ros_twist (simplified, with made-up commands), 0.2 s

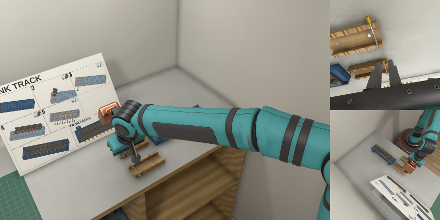R 603 408 54, 33 10 -94, -30 96 0, 16. Camera -109 496 824, 73 -24 -64, -32 -95 0

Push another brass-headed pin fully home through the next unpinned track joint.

twist: {linear: {x: 0.017, y: -0.014, z: -0.051}, angular: {x: 0.00, y: 0.00, z: 0.00}}
gripper: {position: 0.016}
